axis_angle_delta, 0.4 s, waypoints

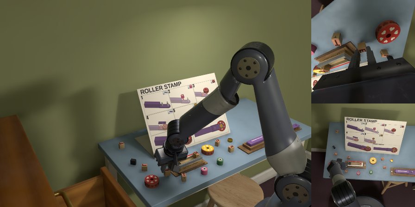R 502 27 36, 34 -20 -92, 48 88 -1, 21. Base. Camera -54 778 743, 57 -70 -42, -78 -63 0

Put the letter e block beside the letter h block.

position: -0.8 -2.6 4.5; rotation: 0.01 0.14 0.99 24.1; gripper: 0.0
base: 0.0 0.0 0.0
